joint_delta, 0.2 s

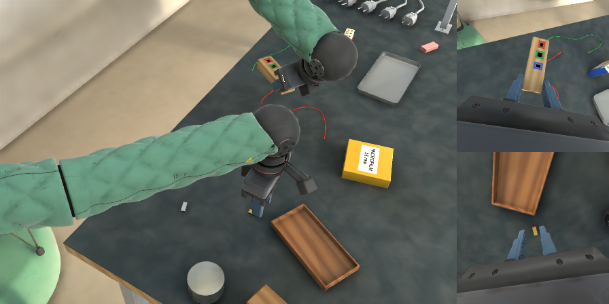R joints 85 -1 -90 51 87 -88 -126, 955 174 43, -3 0 -100, -4 -100 0, 28. L joints 105 34 -124 64 104 -111 -14, 888 445 128, -52 39 -77, 60 80 0, 36. Torso joints 583. Camera 1133 -367 811, -29 61 -74, 90 44 2

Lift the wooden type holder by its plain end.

R491501499501494506500500 L500500500499500499500464
